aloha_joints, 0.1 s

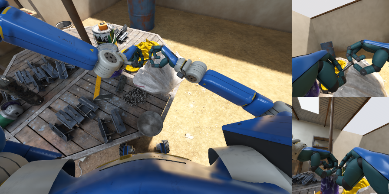R joints 27 58 -37 119 -131 4 -127, 547 -50 300, 21 87 -44, 76 13 63, 2, tips 18 33 105, 18 58 107, 7 43 70. L joints 110 53 -119 125 3 -44 158, 555 -21 279, 23 -58 -78, -95 5 -32, 0, tips 18 -38 107, 19 -53 109, 7 -45 62. Torso joints 420. Camera 122 -6 636, 53 -4 -85, -7 -100 0
[1.928, 0.927, -2.079, 2.185, 0.055, -0.763, 2.764, 0.00, 0.018, -0.038, 0.107, 0.019, -0.053, 0.109, 0.007, -0.045, 0.062, 0.463, 1.010, -0.651, 2.075, -2.288, 0.073, -2.217, 0.02, 0.018, 0.033, 0.105, 0.018, 0.058, 0.107, 0.007, 0.043, 0.070, 0.420]

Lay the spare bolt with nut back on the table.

[1.926, 0.925, -2.079, 2.184, 0.052, -0.764, 2.764, 0.00, 0.018, -0.046, 0.103, 0.021, -0.044, 0.103, 0.007, -0.045, 0.062, 0.312, 0.755, -0.386, 2.192, -2.444, 0.601, -1.918, 0.01, 0.018, 0.033, 0.105, 0.018, 0.056, 0.107, 0.007, 0.043, 0.069, 0.420]
